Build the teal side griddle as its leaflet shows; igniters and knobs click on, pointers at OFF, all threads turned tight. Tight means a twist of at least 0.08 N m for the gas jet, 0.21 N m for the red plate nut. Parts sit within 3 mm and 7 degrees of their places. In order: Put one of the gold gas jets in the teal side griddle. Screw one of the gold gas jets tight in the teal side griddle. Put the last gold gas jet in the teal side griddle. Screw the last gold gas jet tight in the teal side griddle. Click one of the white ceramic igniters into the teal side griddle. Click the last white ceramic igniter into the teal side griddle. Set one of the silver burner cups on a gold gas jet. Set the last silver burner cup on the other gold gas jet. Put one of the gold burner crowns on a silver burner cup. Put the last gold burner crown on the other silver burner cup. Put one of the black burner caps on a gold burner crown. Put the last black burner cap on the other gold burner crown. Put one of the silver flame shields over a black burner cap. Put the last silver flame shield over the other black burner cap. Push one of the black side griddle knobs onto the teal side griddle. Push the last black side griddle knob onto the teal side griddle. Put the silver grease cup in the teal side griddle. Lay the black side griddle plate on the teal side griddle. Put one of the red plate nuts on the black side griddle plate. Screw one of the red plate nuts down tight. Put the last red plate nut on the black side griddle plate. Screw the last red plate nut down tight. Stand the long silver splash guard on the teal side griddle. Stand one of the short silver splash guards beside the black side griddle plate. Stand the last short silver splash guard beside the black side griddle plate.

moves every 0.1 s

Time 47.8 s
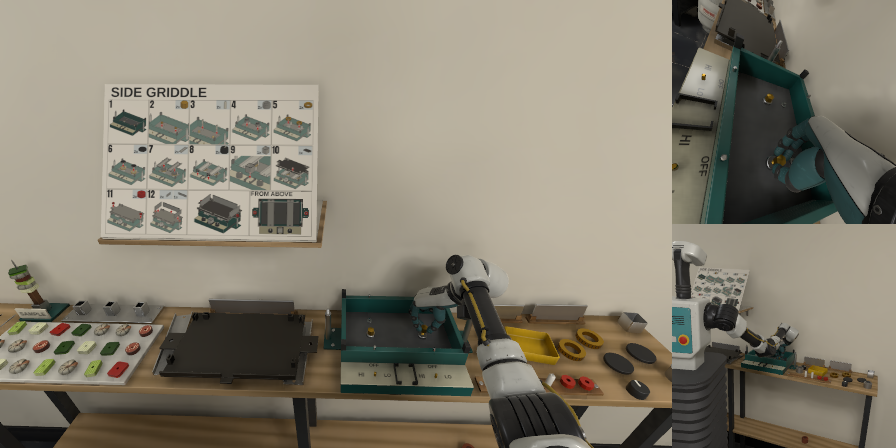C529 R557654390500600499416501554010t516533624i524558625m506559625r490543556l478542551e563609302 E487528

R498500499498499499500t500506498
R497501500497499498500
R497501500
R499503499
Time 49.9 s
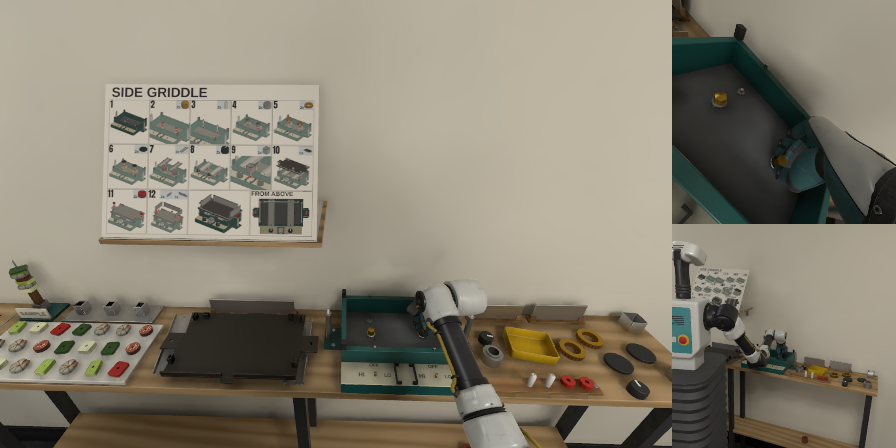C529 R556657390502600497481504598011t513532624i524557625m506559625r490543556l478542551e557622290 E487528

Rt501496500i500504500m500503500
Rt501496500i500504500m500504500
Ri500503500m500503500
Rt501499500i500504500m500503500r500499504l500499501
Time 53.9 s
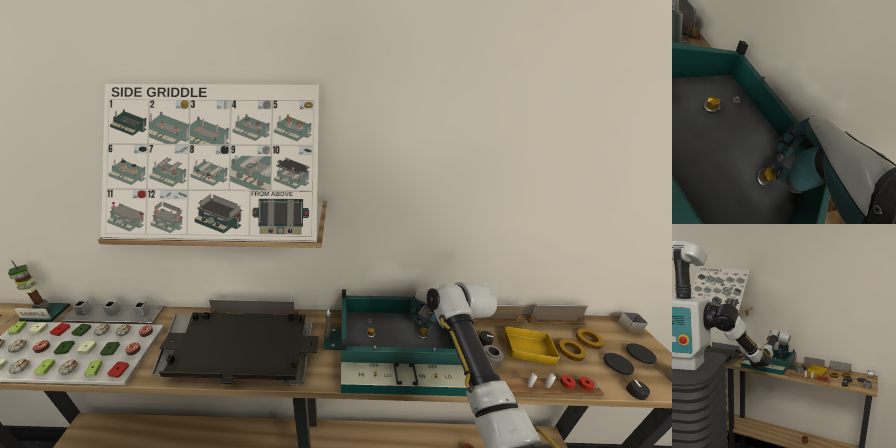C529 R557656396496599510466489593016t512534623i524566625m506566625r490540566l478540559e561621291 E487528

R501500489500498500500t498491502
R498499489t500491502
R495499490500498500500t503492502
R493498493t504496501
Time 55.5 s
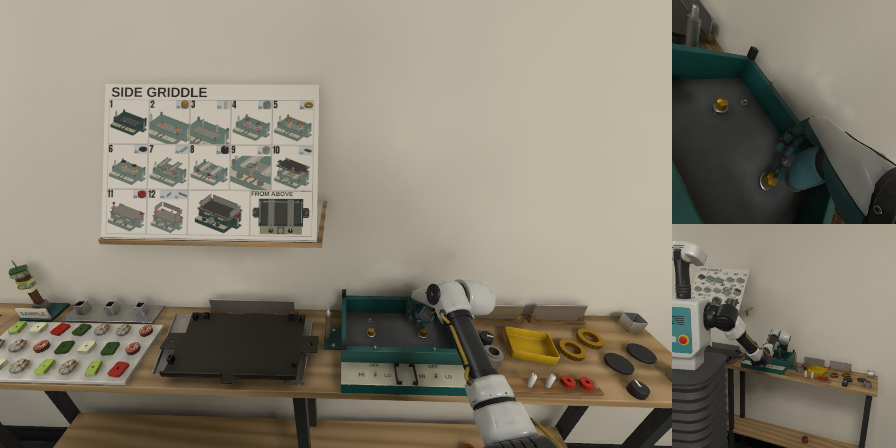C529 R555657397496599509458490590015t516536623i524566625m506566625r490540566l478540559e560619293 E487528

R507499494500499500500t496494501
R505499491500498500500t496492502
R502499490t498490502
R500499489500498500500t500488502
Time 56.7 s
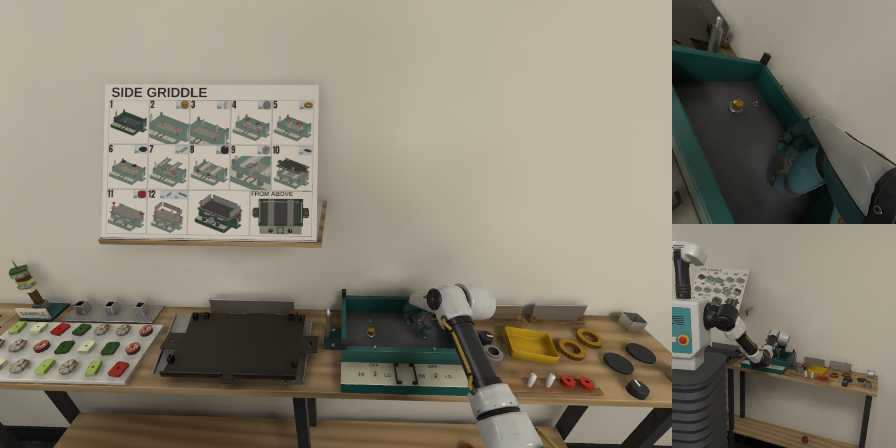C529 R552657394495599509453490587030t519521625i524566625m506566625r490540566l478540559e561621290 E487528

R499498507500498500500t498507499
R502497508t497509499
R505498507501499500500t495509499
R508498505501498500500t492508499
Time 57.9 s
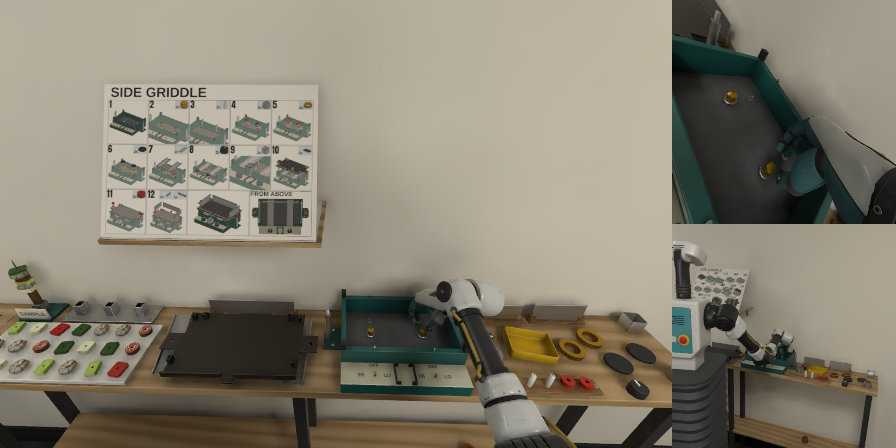C529 R556657395495599509448490585023t510527624i524566625m506566625r490540566l478540559e564618293 E487528

Rt505496501
R498498496t506498501
R498498493500499500500
R497498491t506501500
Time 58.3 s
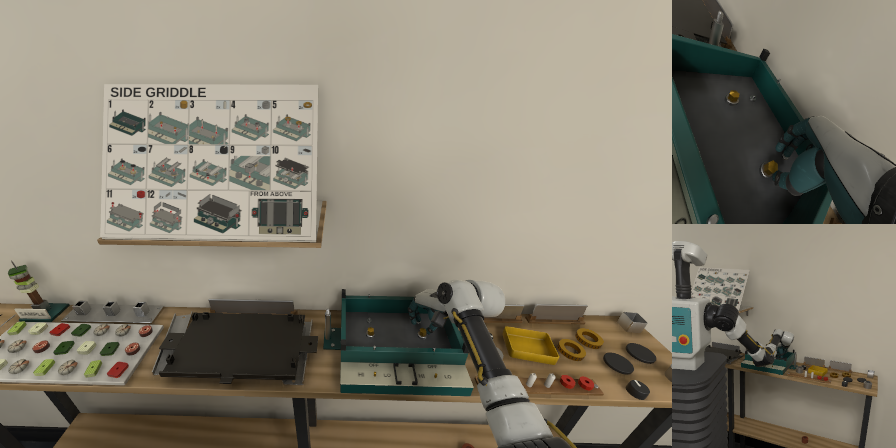C529 R556657394495599509448490585026t511525625i524566625m506566625r490540566l478540559e564619292 E487528

R495498490500498500500t507501500
R492498492t507502500
R490497495t507504500
R489497499500499501500t505505499
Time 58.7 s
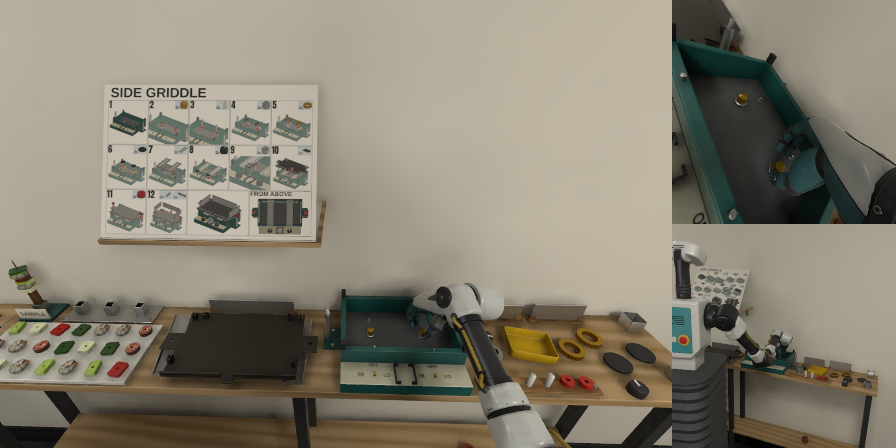C529 R554657392495600508446490584028t517523625i524566625m506566625r490540566l478540559e564620290 E487528

R489498502500498501500t504507499
R492498504t501507499
R494498506501499500500t499506499
R498498507500499499500t497502499
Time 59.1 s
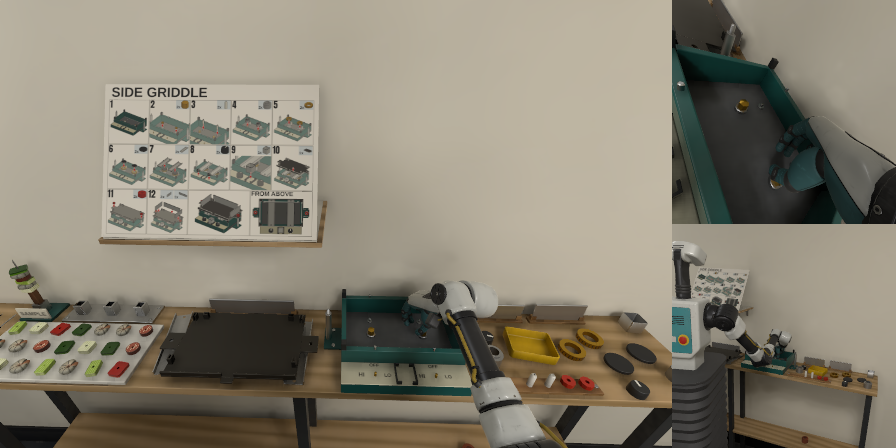C529 R551657394494599509444490583021t520530624i524566625m506566625r490540566l478540559e562620292 E487528

R500498506500498499500t496499500
R503497506t494498500
R506498505501498500500t493498500
R508498503t492497500
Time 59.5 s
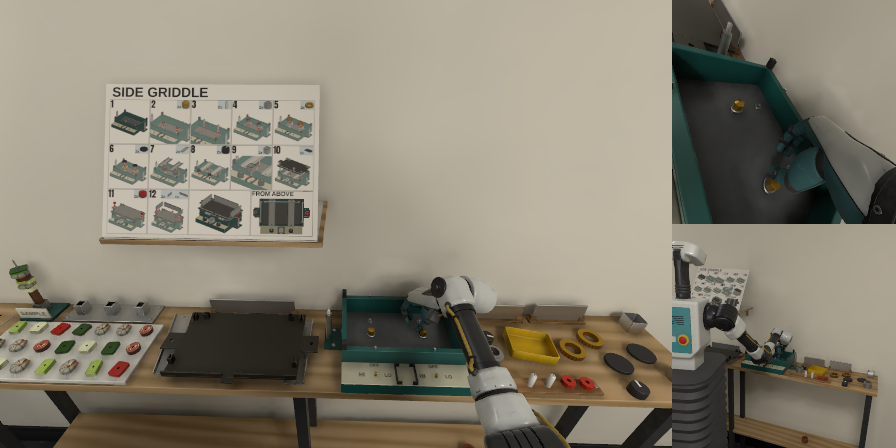C529 R552657397494599509443489581019t518532623i524566625m506566625r490540566l478540559e561617295 E487528

R510499500500498500500t492496500
R510499496t493494501
R509499493500498499500t495492502
R506500491t497491502
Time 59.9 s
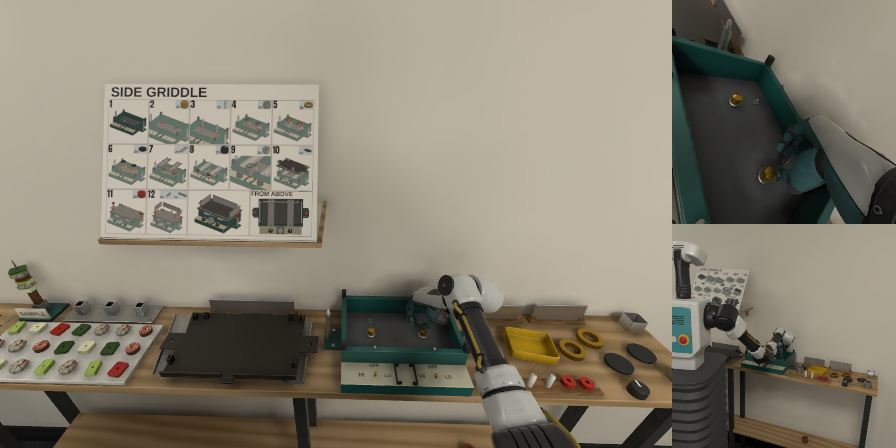C529 R555657396494599509441490580020t510531623i524566625m506566625r490540566l478540559e563616295 E487528

R503500489500498500500t500491502
R499499489t502493501
R496498490500499500500t504496501
R493498492500499500500t505499500
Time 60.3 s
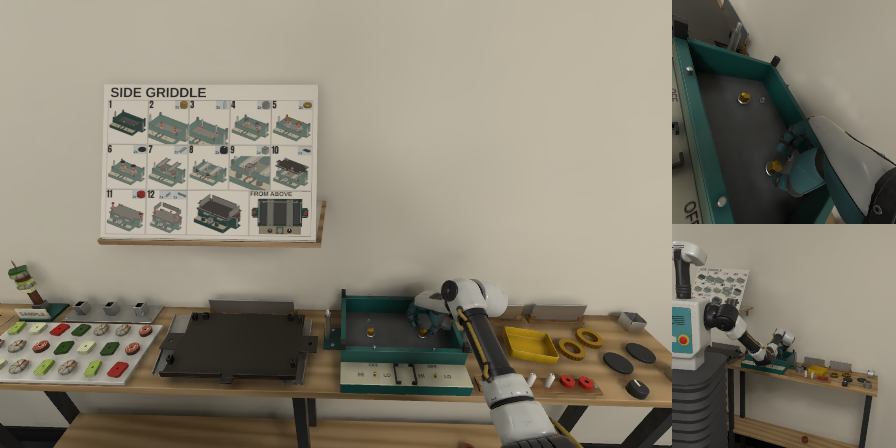C529 R555657392494599508439490579029t511522625i524566625m506566625r490540566l478540559e565618292 E487528

R491498495500498500500t505502500
R491498498t504504500
R490498500500498500500t504506500
R491498503t502507499
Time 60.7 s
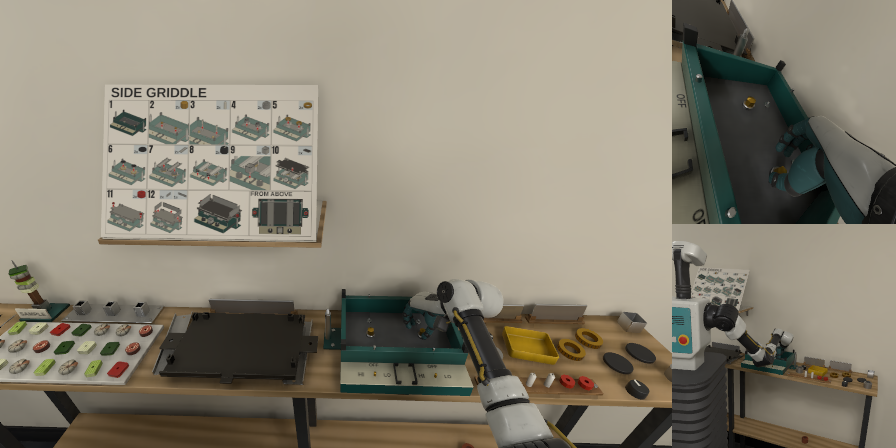C529 R552657392494599508437490577030t516521626i524566625m506566625r490540566l478540559e564619292 E487528

R492498505500498500500t502509499
R495498508t500510498
R498498509t498510498
R502498509501499500500t497506498
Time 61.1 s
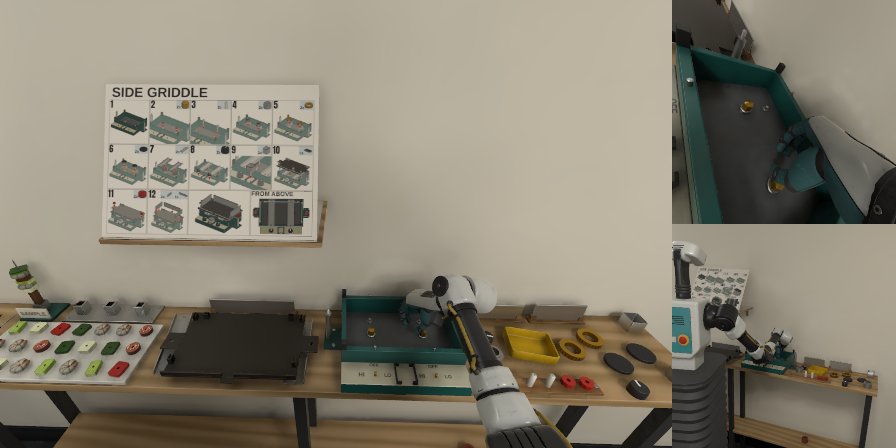C529 R550657395493599508436490577020t518531624i524566625m506566625r490540566l478540559e562617295 E487528

R505498508501498500500t496503499
R508498505t497500500
R510497502500498500500t499497501i499500500
R511497498t500495501
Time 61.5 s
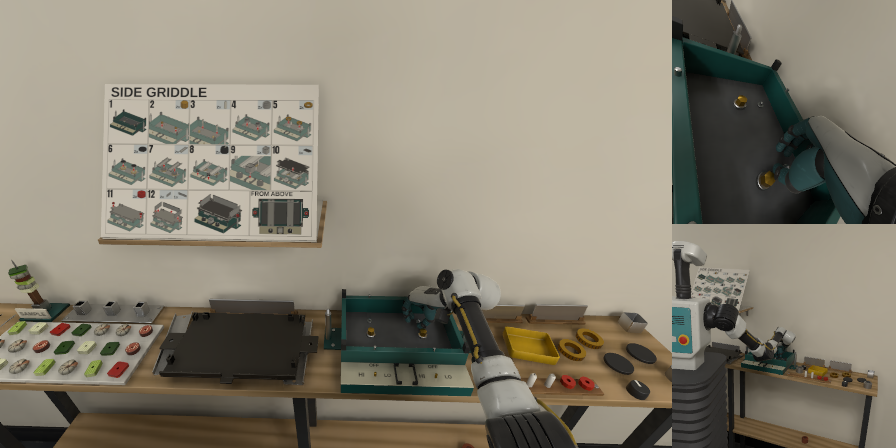C529 R554657397493599508434490575018t515532623i524566625m506566625r490540566l478540559e562614298 E487528

R511498495500498499500t500494501
R508499490t500496501
R507499487500499500500
R502499484500499500500t501496501
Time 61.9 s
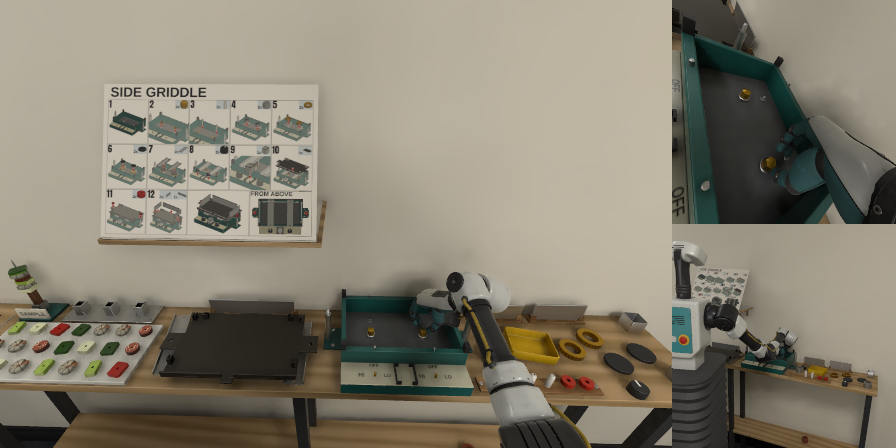C529 R557657394493599508433490574023t515528624i523566625m506566625r490540566l478540559e565614296 E487528

R497498483500498500500t501497500i500502500m500502500
R495498488497499497500
R497498494493500494500l500499501
R497498499493500494500t500501500
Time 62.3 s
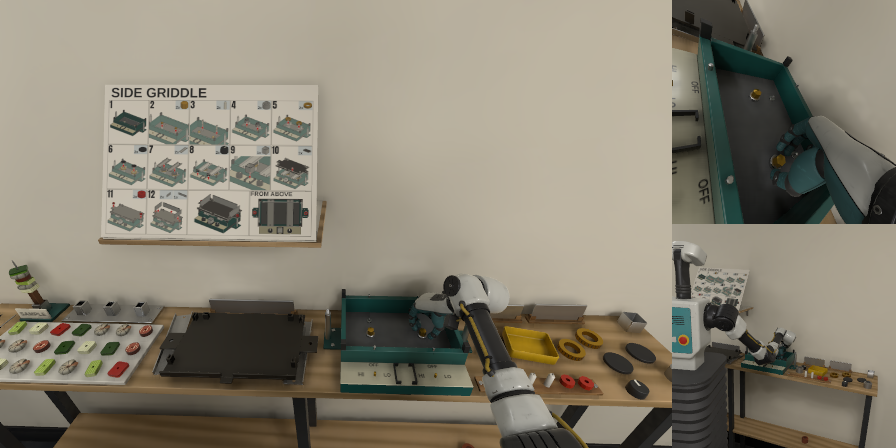C529 R556657390498600502432497573027t515525624i523567625m506568625r490540566l478539559e566616294 E487528

R499499499t500501500
hold
hold
hold
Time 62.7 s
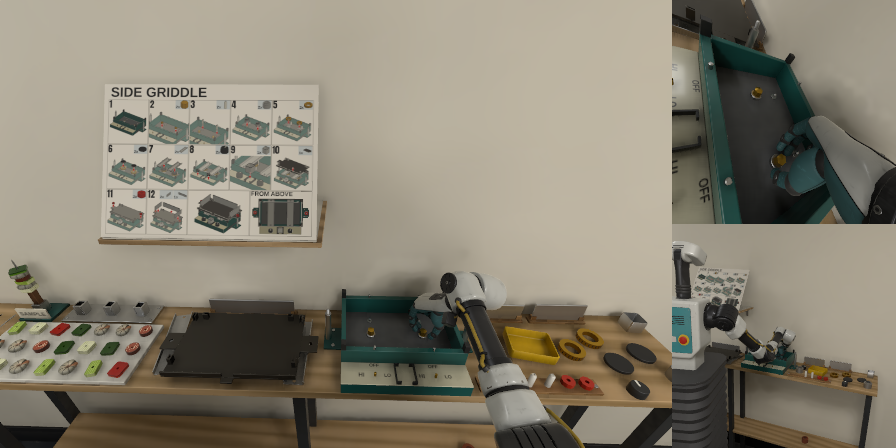C529 R557657390500600500432500573027t515526624i523568625m506568625r490540566l478539560e564616295 E487528

hold
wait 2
R499499499
Rt500505500i500497500m500495500
R499499499
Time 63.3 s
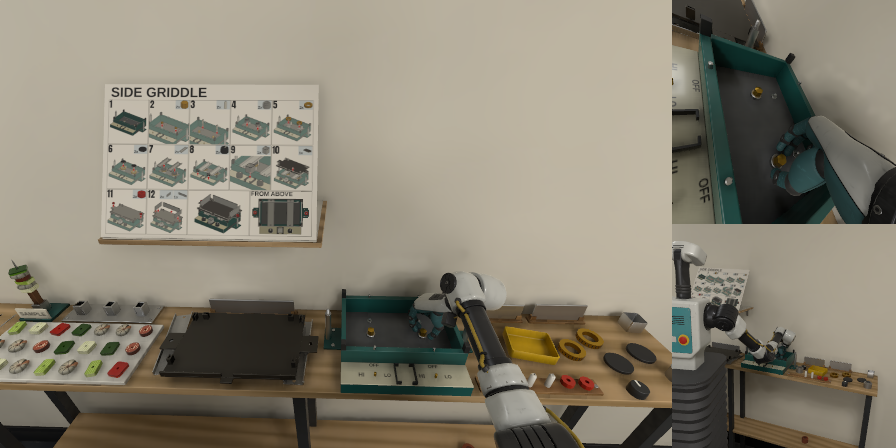C529 R557658390500600500432500573025t515527624i523567625m506567625r490540566l478539560e564616295 E487528

Rt500505500i500496500m500495500
Rt500504500i500496500m500495500
Rt500504500m500495500
R499498498t500504500i500496500m500497500
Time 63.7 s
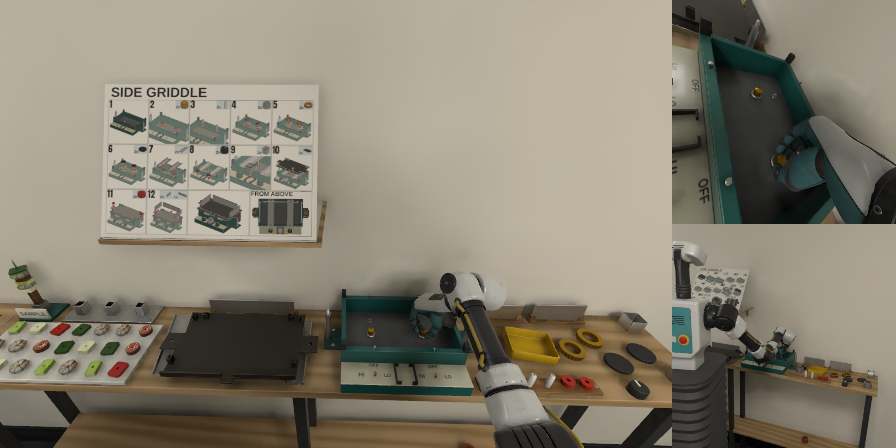C529 R556658390500600500432500573014t515532625i523562625m506561626r490540566l478539560e564616295 E487528

Rt500499500i500496501m500500499
Ri500496500
Rt500503499i500500499m500498499
Rt501513497i499496498m500493498r500500499l501501499
Rt502520494i499492497m500490496r500500497l501501497
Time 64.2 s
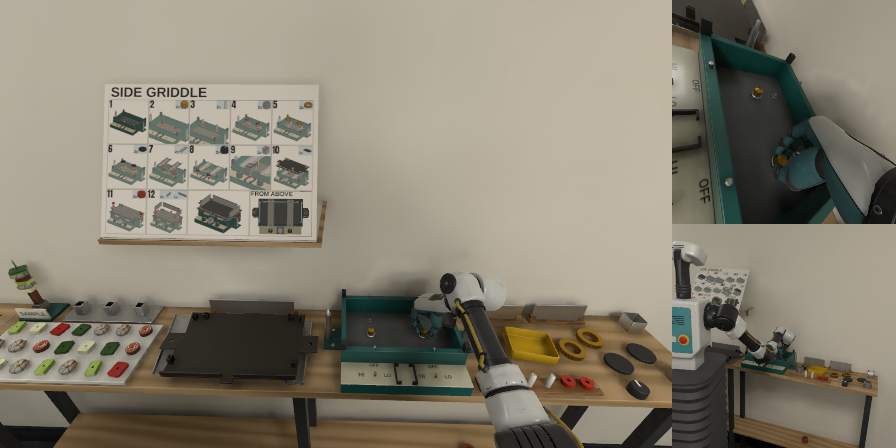C529 R556658390500600500432500573011t515534624i524559625m506561625r490540566l478539560e564616295 E487528

R499498499m500490496
Rm499489495r500500497l501500497
Rt502518493i498492497r500500497
R498498499500503500500t502519493l500500498
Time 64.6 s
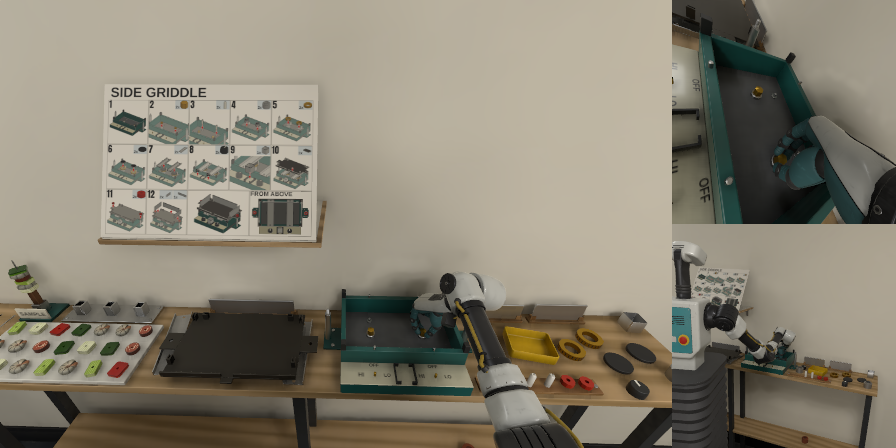C529 R556658390500600500432500573009t515535624i524558625m505559625r490540562l479539556e564616295 E487528

R499498499500518499500r500500497l500500498
R499498499500535499500t502521492i498491497m500489495l500500498
R499498499500546500500t502523491i498490496m500489495r500501497l500501498
R499497499501545500500t502524490i498489496m500488495l500501498
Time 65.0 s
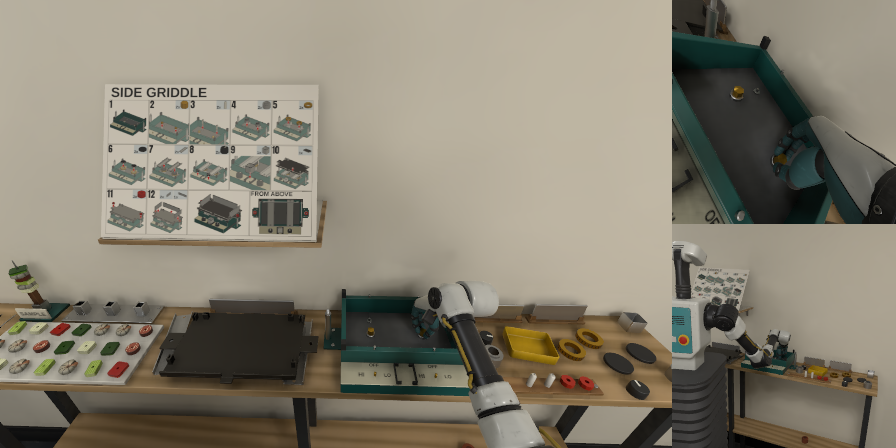C529 R556658390500600499465501594008t515536624i524558625m505559625r490540559l479540553e561622290 E487528

R499497499501530500500t503524490m500487494l500501498
Rt505524490r500501499
R500498499500503500500l500501499
hold
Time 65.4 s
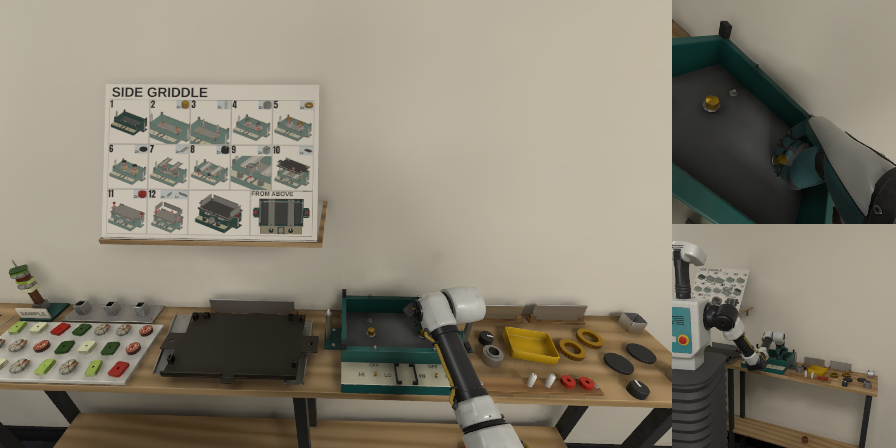C529 R556658390500600500491500600008t512536624i524557625m506560626r490541557l478541551e557625287 E487528

Rt507524490i497491496r499501499
R500498499500500499500
hold
hold
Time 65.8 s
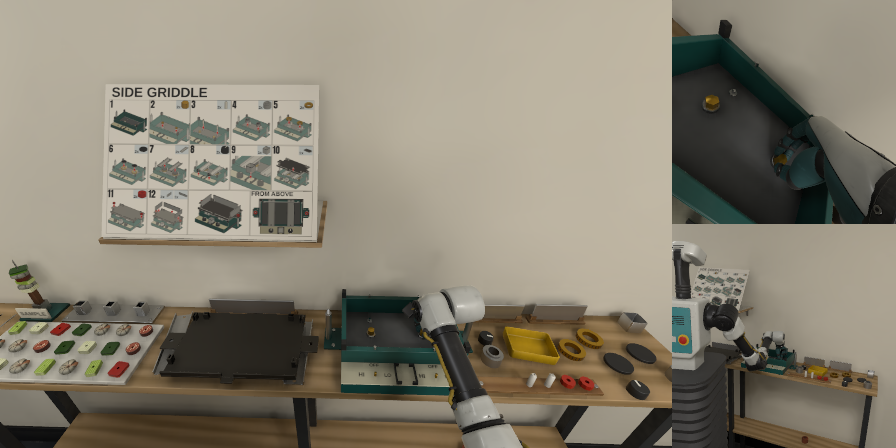C529 R556658390500600500491500600008t513536624i524558625m506560626r490542556l478542551e556625287 E487528

R500498499500515500500
R500498499500528500500
R500498499500524500500
hold
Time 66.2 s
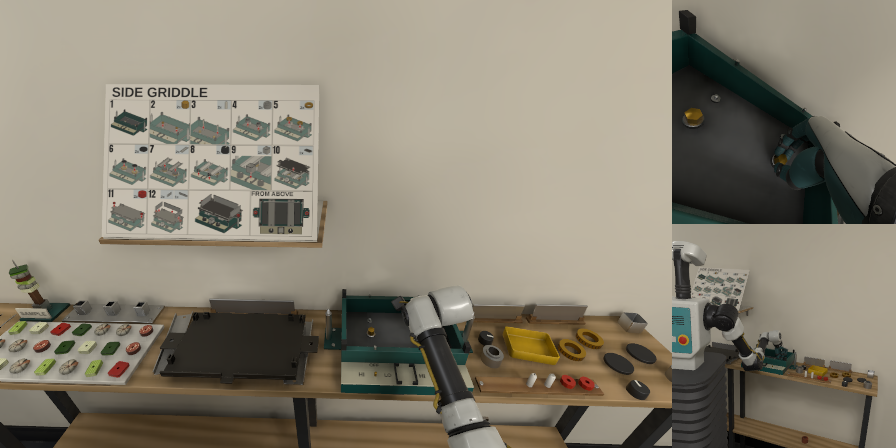C529 R556658390500600500516500599008t513536624i524558624m506561626r490542556l478542551e551626287 E487528

Rt507524490m500484492r500501500
hold
R501498499
R499498499
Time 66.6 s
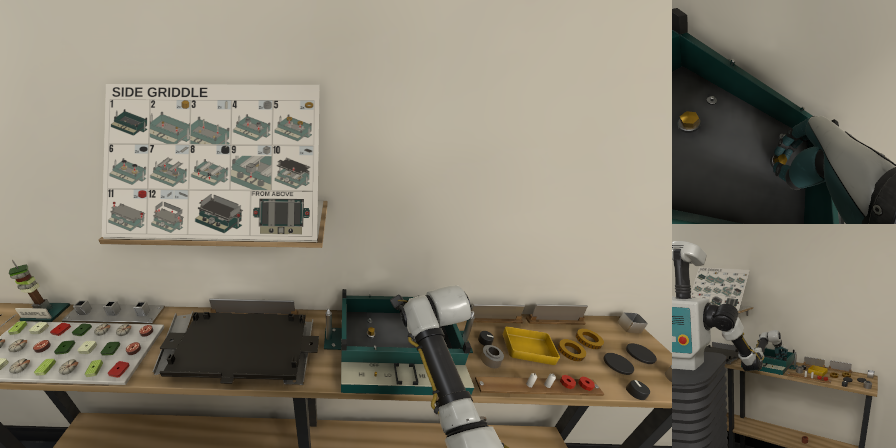C529 R556658390500600500518500598009t515535624i524558624m507560626r490543556l478542551e551626287 E487528

hold
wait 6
Rt505517494i499493498m498489495
Rt501505499i500498500m499497499
Rt500499500i500502500m501501500
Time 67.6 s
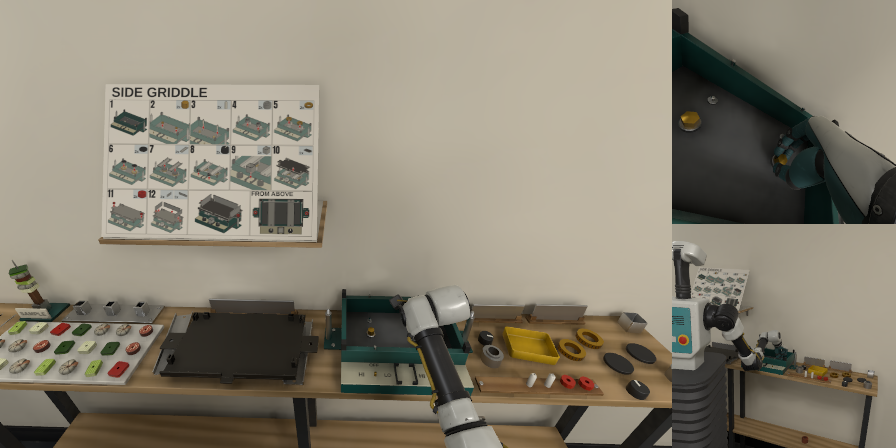C529 R556658390500600500517500598010t515535624i524558625m506561626r490543556l478542551e551626287 E487528

Rt500497500i500504500m501503500
Rt500494500i500506500m501505500
Rt501492499i500508500m500506499r500500503l500500503
Rt500495500i499506500m499504499r500497506l500499503
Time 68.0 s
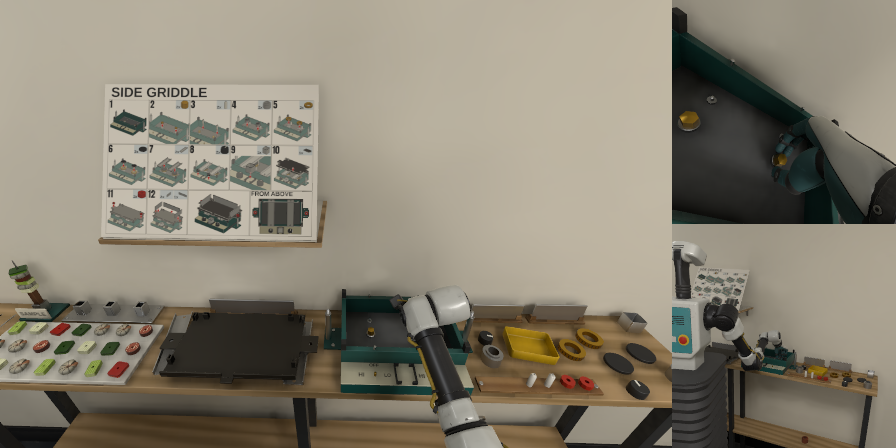C529 R556658390500600500518500598024t515528624i524566625m507567625r490543558l478542553e550626287 E487528

Rt500498500i499502500m499501499r500499504l501498506
Rr500498504l501499503
Rm500499500r500498503
Rr500499503l500500502
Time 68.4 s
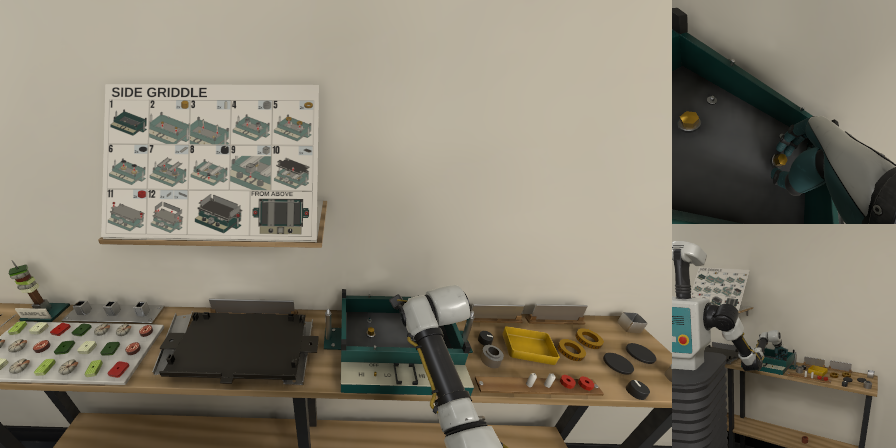C529 R556658390500600500518500598025t515527624i523566625m506567625r490539564l478540557e550626287 E487528

hold
Rr500501502
Rt500499500i500501500m500501500l500500501
R500489498
R502476498500501500500l501499501
R510463494500504500500
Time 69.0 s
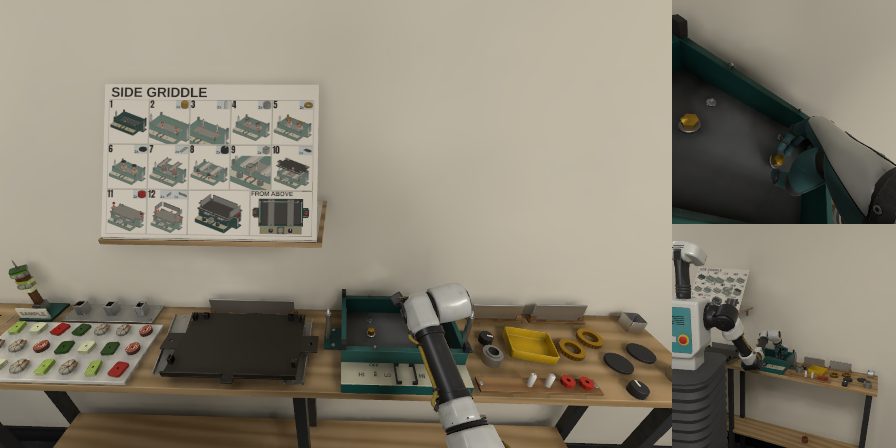C529 R556654390500600500518500598027t515526624i523567625m506568625r490540566l478540559e551626288 E487528

R521458487500507500500
R532462480500511500500
R541471475500514499500
R544482472500515500500
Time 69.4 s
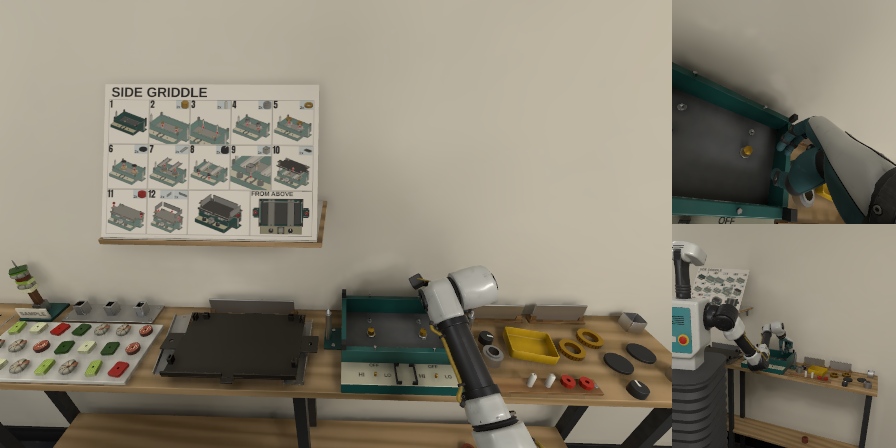C529 R568640383500600500532500595027t515526624i523567625m506568625r490540566l479539559e562624286 E487528

R546487471500516500500
R547492470500516500500
R548496470500516500500
R548502471500516500500
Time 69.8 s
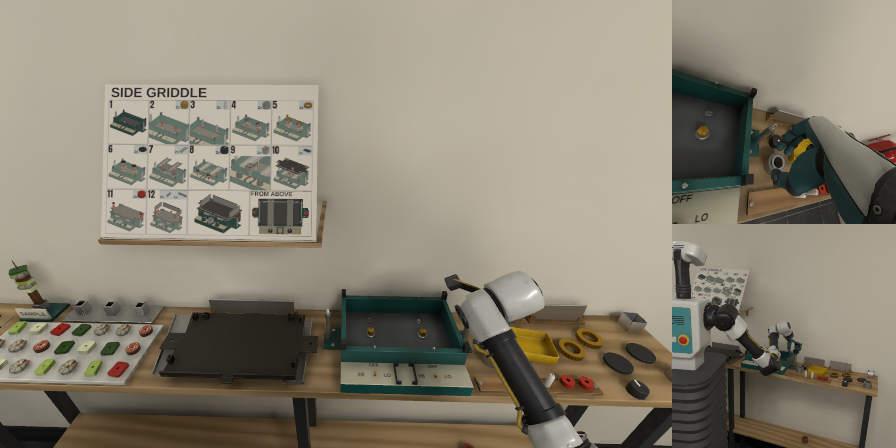C529 R587637371500600500552500586027t515526624i523567625m506568625r490540566l479539559e582620276 E487528

R547506471500517500500
R545512472499516500500
R543517473500515499500
R534521479500512499500
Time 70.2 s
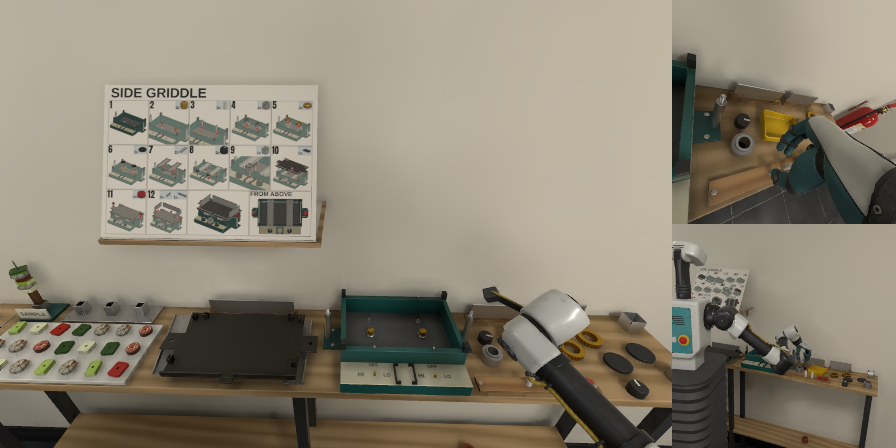C529 R605643360500600500569500572027t515526624i523567625m506568625r490540566l479539559e602608263 E487528

R518523488500507500500
R507519495
R501511498
hold
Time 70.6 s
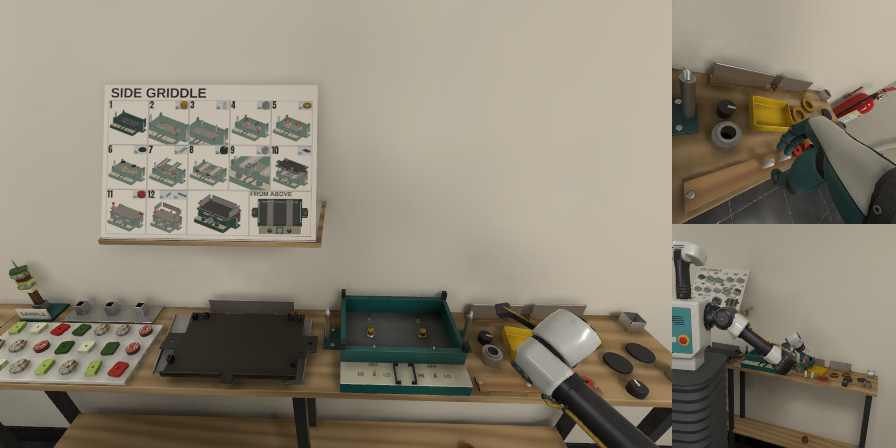C529 R611650357500600500574500568027t515526624i523567625m506568625r490540566l479539559e603607259 E487528

hold
R499499500
hold
hold
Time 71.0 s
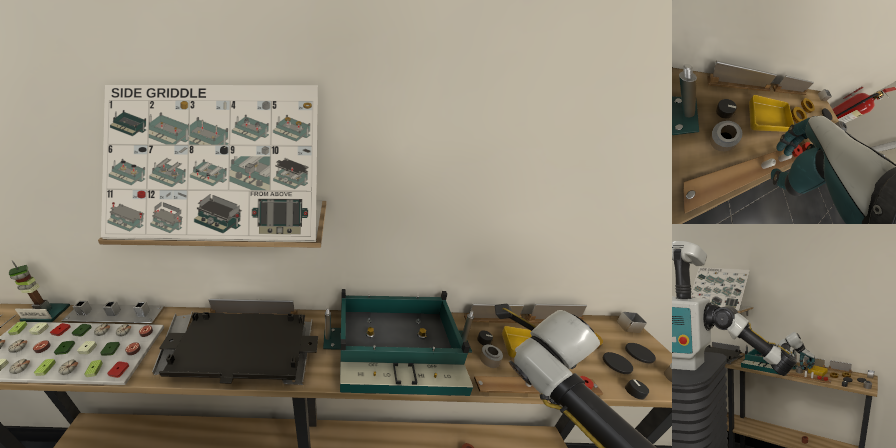C529 R611651357500600500573500568027t515526624i523567625m506568625r490540566l479539559e603608259 E487528

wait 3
R499499500
hold
hold
R499500500
R498506501
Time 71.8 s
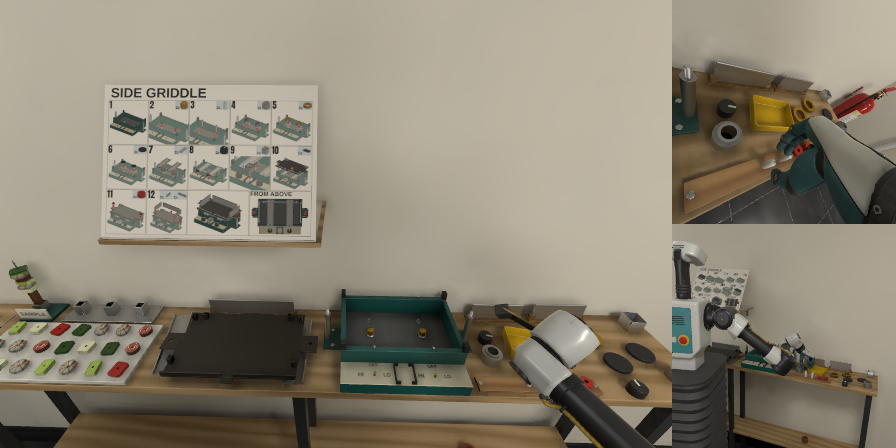C529 R611651357500600500573500568027t515526624i523567625m506568625r490540566l479539559e602608259 E487528

R498514502t500505500i500497500m500496500
R498517502
R499514501t500505500i500497500m500496500
R499508500t500504500i500497500m500496500
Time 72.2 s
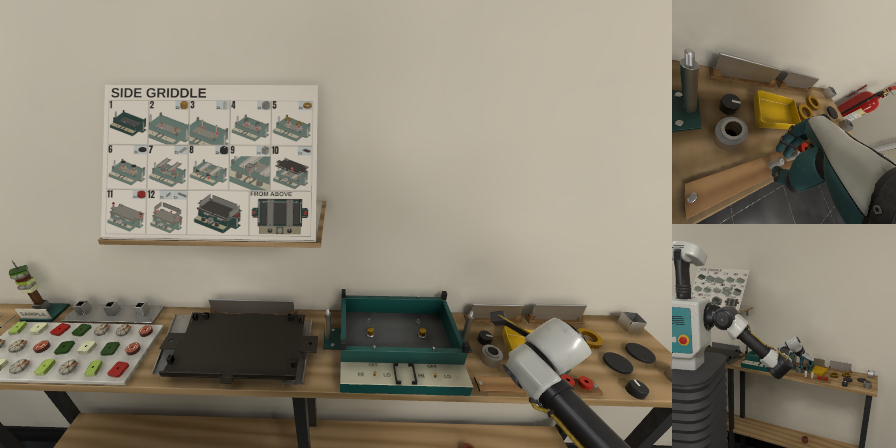C529 R611657358500600500573500568019t515531624i523564625m506564625r490540566l479539559e598614260 E487528

Rt500504500i500497500m500496500
Rt500504500i500497500m500495500
Rt500504500i500497500m500495500
Rt500504500i500497500m500495500
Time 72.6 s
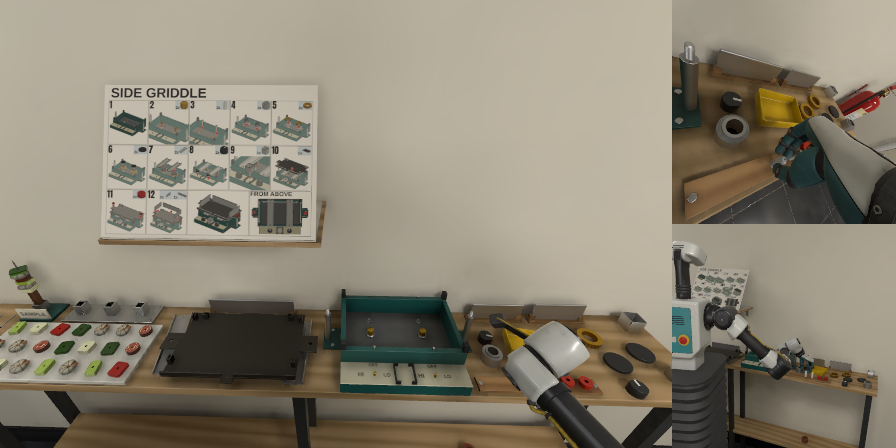C529 R610658358500600500573500568010t515535625i523561625m506559625r490540566l479539559e597614260 E487528

Rt500499500i500497501m500501500
Ri500497501
Ri500495500
Ri500493500
